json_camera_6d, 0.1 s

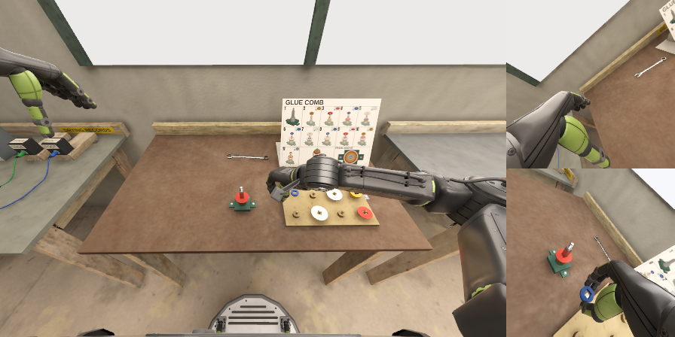R 80 86 565, -1 69 73, -51 -63 59, 26, tips 15 25 124, 23 66 126, 6 66 125, -10 40 59, -22 40 53. L -391 -112 360, 0 70 72, 0 72 -70, 96, tips 15 12 123, 21 -106 124, 4 -106 125, -13 -107 122, -28 -104 102. Base. Head 0 46. Camera 562, 0 -69 -72
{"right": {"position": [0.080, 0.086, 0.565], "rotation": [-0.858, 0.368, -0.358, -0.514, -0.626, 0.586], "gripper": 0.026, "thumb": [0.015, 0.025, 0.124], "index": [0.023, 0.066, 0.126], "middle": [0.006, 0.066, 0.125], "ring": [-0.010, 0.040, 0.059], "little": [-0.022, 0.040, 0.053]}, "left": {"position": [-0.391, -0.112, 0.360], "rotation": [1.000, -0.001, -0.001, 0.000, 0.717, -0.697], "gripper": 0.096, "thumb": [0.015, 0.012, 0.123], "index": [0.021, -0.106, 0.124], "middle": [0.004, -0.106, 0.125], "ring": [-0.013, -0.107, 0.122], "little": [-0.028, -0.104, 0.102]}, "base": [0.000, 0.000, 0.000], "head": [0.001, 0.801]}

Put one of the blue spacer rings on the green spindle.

{"right": {"position": [0.036, 0.061, 0.560], "rotation": [-0.911, 0.296, -0.288, -0.413, -0.663, 0.624], "gripper": 0.012, "thumb": [0.016, 0.032, 0.123], "index": [0.023, 0.062, 0.125], "middle": [0.006, 0.062, 0.124], "ring": [-0.010, 0.041, 0.058], "little": [-0.021, 0.041, 0.053]}, "left": {"position": [-0.391, -0.112, 0.360], "rotation": [1.000, -0.001, -0.001, 0.000, 0.718, -0.696], "gripper": 0.096, "thumb": [0.015, 0.012, 0.123], "index": [0.021, -0.106, 0.124], "middle": [0.004, -0.106, 0.125], "ring": [-0.013, -0.107, 0.122], "little": [-0.028, -0.104, 0.102]}, "base": [0.000, 0.000, 0.000], "head": [0.002, 0.800]}
